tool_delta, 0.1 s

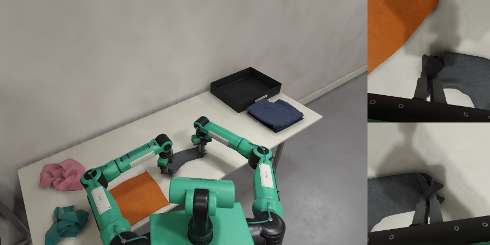R 72 1156 1087, 0 100 0, 96 0 28, 5. L -131 1127 918, 0 100 0, 32 0 95, 7. Base. Camera 2039, -2 65 76, 100 3 0

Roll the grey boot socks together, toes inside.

R485506500500500495495 L476488497500500496499 B500500500
